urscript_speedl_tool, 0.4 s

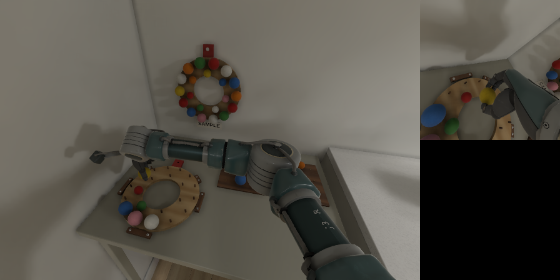R -232 463 449, 1 100 0, -39 0 92, 36, tips 15 21 124, 24 72 125, 6 72 125, -10 43 56, -22 42 51. Base. Head -7 36. Camera 558, 0 58 81, 100 0 0

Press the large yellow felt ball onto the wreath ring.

speedl(in_tool([0.126, 0.062, 0.025, 0.01, 0.02, 0.02]), a=5)
rq_move(200)
set_thumb([0.000, 0.000, 0.000])
set_index([0.000, 0.000, 0.000])
set_middle([0.000, 0.000, 0.000])
set_ring([0.000, 0.000, 0.000])
set_little([0.000, 0.000, 0.000])
set_base([0.000, 0.000, 0.000])
set_head([0.00, 0.00])
